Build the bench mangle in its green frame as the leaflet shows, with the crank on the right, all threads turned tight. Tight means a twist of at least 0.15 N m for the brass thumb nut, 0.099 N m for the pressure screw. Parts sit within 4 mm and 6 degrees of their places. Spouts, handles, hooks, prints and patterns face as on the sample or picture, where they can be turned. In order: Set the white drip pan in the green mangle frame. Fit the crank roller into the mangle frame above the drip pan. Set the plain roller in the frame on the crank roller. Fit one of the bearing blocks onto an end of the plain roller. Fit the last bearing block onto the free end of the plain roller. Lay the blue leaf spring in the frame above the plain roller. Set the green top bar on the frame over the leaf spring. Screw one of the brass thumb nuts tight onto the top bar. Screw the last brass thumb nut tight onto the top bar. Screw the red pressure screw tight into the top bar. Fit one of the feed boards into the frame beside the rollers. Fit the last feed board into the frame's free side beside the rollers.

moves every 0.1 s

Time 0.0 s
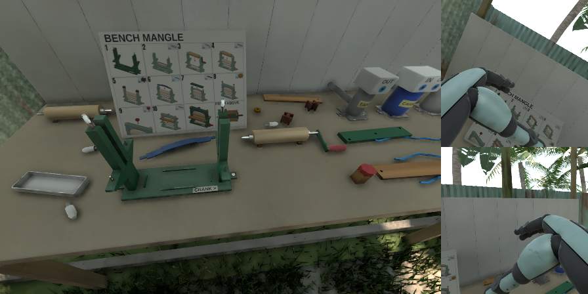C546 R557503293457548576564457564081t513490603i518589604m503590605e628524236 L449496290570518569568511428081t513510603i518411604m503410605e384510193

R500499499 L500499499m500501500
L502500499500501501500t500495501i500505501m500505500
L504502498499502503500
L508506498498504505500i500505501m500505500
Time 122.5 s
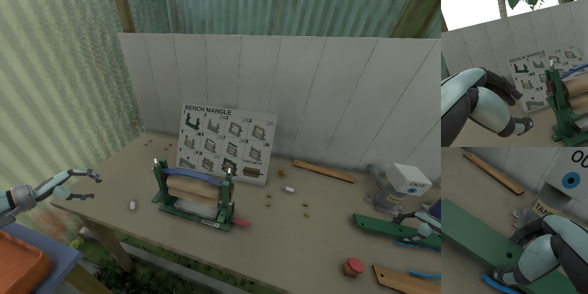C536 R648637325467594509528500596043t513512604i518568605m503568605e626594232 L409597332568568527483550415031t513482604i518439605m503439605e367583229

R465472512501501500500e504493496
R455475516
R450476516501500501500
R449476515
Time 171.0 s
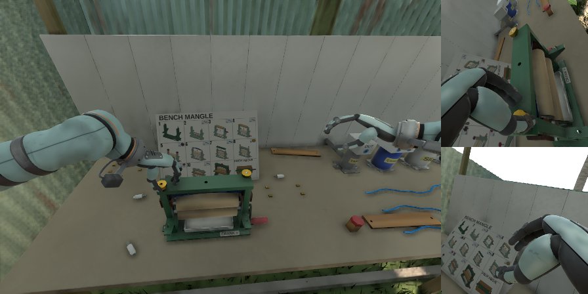C536 R574562344428568517472449581036t512515605i518564605m503564605e623590262 L464587328500600500418500442030t521486605i518443605m503442605e383556279

L473499516t492494499
L481500497500499500500t494492499
L498499476t499497500
L514498465501499500500t500499500
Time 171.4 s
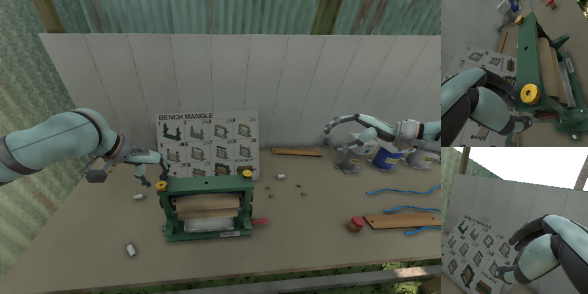C536 R574562344429568517472450582036t512515605i518564605m503564605e623589260 L458587327500600500419500441026t512479604i518440605m503442605e380556272

L524497470500499500500i500501500
L526498481499499500500i500509500m501504500
L514499503500499500500i500503500
L500500523i500501500
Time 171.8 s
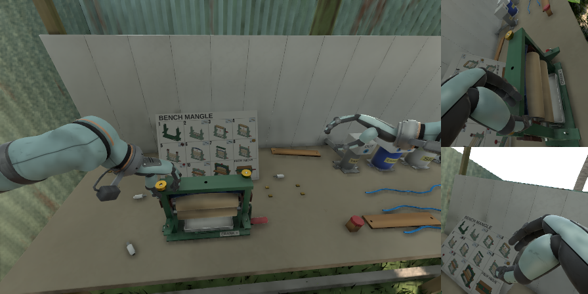C536 R574562344428568517472449581036t512515605i518564605m503564605e623589262 L466587322500600500420500440025t513479604i518442605m504441605e382555277

L485500531500499499500t500501500
L474499528i500499500
L473500514501499500500t492495500
L481500495500499500500t494492499
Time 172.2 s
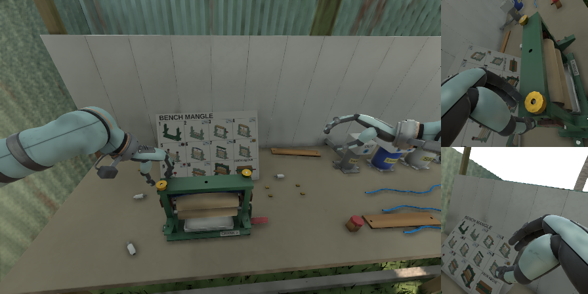C536 R574562344429568517472449582036t512515605i518564605m503564605e623589262 L458587332501600500421500438028t514482605i518442605m504442605e381556276

L498498476500499500500t498497500
L515498466
L526498471500499500500
L527499482500499500500i501509499
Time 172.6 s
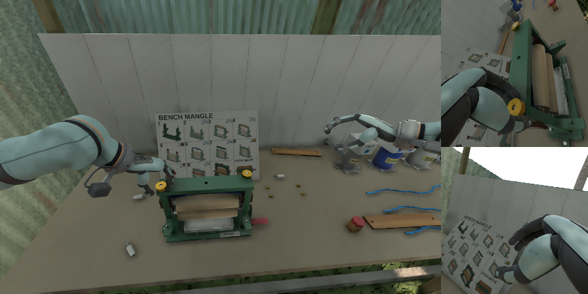C536 R574562344429568517472450582036t512515605i518564605m503564605e623589260 L461587323500600500422500437031t512480605i517437606m503435607e380554273

L515499503500499500500i500503500
L500499522
L483500530500499500500
L472500527
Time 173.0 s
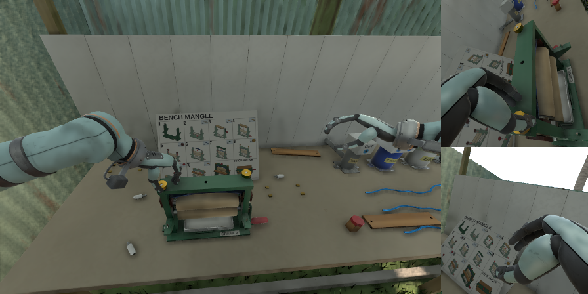C536 R574562344428568517472449581036t512515605i518564605m503564605e623589262 L464587328500600499423500436031t521485605i518442606m504442606e383555278

L472500513501499500500t492494499
L482500494500499500500t495493499
L499498477t499498500
L516497467501499500500
